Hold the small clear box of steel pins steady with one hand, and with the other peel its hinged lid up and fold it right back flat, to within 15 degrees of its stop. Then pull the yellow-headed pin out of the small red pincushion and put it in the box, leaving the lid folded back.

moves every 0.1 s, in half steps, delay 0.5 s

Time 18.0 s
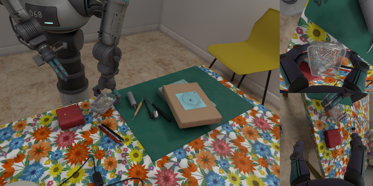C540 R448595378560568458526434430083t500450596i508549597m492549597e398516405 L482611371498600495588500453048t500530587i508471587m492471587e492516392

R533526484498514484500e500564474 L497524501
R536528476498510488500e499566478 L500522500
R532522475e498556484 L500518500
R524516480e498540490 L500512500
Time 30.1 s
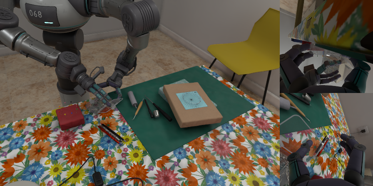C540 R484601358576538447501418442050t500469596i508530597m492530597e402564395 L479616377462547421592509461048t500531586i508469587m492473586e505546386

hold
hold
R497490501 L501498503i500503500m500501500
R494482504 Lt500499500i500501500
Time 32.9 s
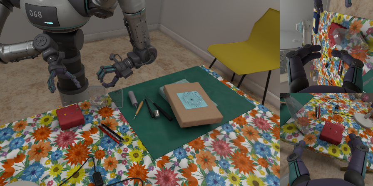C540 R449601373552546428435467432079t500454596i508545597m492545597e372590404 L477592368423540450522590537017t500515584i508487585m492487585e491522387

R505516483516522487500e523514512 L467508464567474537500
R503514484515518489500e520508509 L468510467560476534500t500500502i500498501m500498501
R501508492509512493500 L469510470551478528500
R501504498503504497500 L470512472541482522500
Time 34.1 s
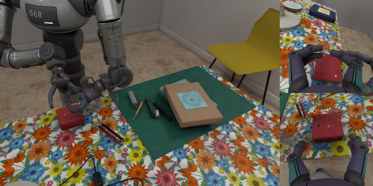C540 R450609365538557427412500453079t500454596i508545597m492545597e381595408 L457596346417537458448480583011t500512584i508489585m492489585e480528381

R476490520 L502472501497532492500t500502500i500498500m500498500
R468488525 L504470502495536491500t500505500i500495500m500495500
R464486528 L505472504495536491500t500509500i500492500m500492500
R468486525 L506474507497538492500t500511500i500489500m500489500
R476490520 L508478508497538492500t500512500i500488500m500488500
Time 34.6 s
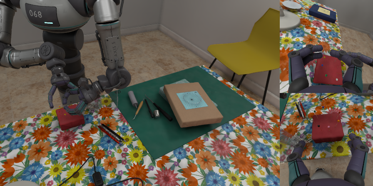C540 R450609365538557427412500453079t500454596i508545597m492545597e381595408 L456596346417537458448480583011t500512584i508489585m492489585e480529381

R487494510 L509482510497538492500t500512501i500488502m500488502
L509484510495538491500t500512504i500488504m500488504
L510484513495536491500t500512508i500490507m500490507
L510486513497536492500i500491506m500491506
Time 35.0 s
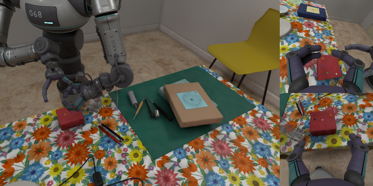C540 R444606370538557427412500453079t500454596i508545597m492545597e374596409 L457591347411541478470485594019t500516584i508485585m492485585e478527382

L511490515497538492500
R499500502 L511494515497538492500
L510494517495538491500
L512496518494536493500
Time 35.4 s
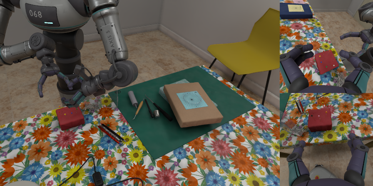C540 R440605373538557427412500453079t500454596i508545597m492545597e371596410 L459586349411546503497489599046t500530586i508472587m492472587e477527382

L512498518497536492500
L512500518497538492500
L509502519497538492500
L509504519497536492500
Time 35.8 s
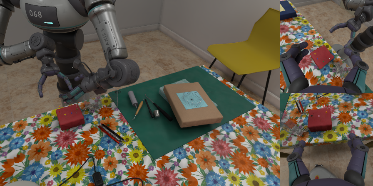C540 R440605373538557427412500453079t500454596i508545597m492545597e371596410 L461584353419552526525491596064t500538592i508463592m492463592e475528381

L511506520495536491500
L511508520495538491500
L509510519497538492500
L507512518497536492500
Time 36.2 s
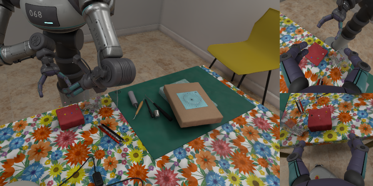C540 R440605373538557427412500453079t500454596i508545597m492545597e371596410 L464584357432558545550492586064t500538593i508463593m492463593e473530380

L507512518495536491500
L506514518495538491500e479496504
L504516517497538492500e476498505
L504516517497538492500
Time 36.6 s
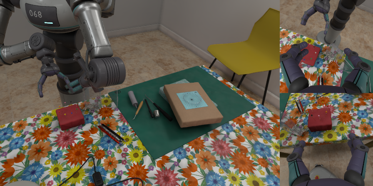C540 R440605373538557427412500453079t500454596i508545597m492545597e371596410 L467585361451563560572490569064t500538593i508463593m492463593e469530380

L505518515495538491500
L503518514496534494500
L501512509497520497500
hold
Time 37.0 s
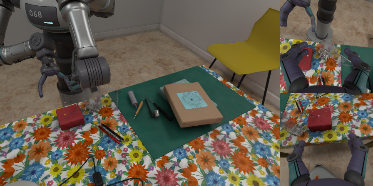C540 R440605373538557427412500453079t500454596i508545597m492545597e371596410 L468589365474568569587487547064t500538593i508463593m492463593e463530380

hold
hold
L500508504500500500500
L499516508
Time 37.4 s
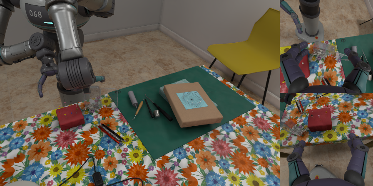C540 R440605373538557427412500453079t500454596i508545597m492545597e371596410 L470593369497571571596483521064t500538593i508463593m492463593e457531382

L499520508
L501522509498500499500
L501522509
L500518506t500500499i500502498m500502498
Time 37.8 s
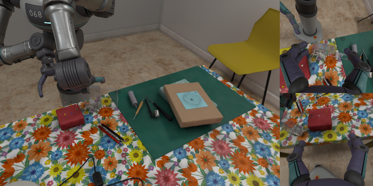C540 R440605373538557427412500453079t500454596i508545597m492545597e371596410 L470593369499571570597482519064t500538593i508463593m492463593e456530382

L500512506t500498500i500502500m500502500
L500510504t500494501i500505500m500505500
Lt500498498i500501499m500500499
Lt500498501i500502500m500502500
